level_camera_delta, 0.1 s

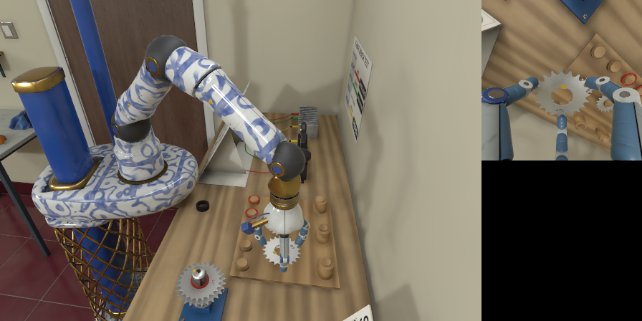R 78 587 506, 1 100 0, 4 0 100, 83, tips 0 -49 146, 43 25 146, -43 25 146. Base. Camera 1553, -2 55 84, 100 3 0

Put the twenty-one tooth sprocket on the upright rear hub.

R450487487500513501485t500506499i491496499m508495499 B500500500
